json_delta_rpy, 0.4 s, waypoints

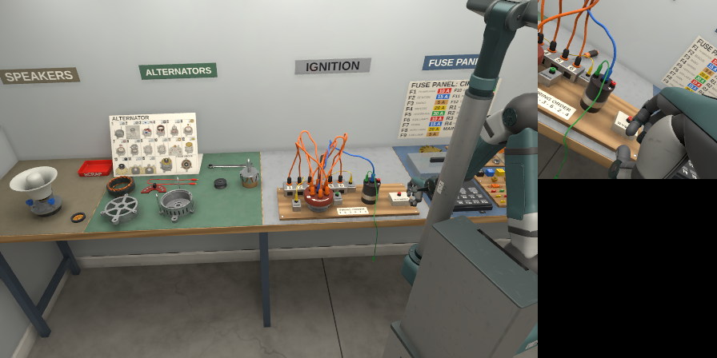R 142 480 1032, -12 19 -97, 41 90 12, 8, tips 17 31 106, 18 63 108, 6 44 74. Base. Camera -692 -342 1895, 27 77 -58, 94 -34 -2

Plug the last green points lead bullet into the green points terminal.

{"arm": {"position": {"x": 0.3, "y": -0.3, "z": 0.2}, "thumb": {"thumb_x": 0.0, "thumb_y": -0.1, "thumb_z": 0.0}, "index": {"index_x": -0.5, "index_y": 0.8, "index_z": 0.0}, "middle": {"middle_x": 0.0, "middle_y": 0.0, "middle_z": -0.3}}, "base": {"forward": 14.8, "left": 0.3, "turn_left": 2.7}}
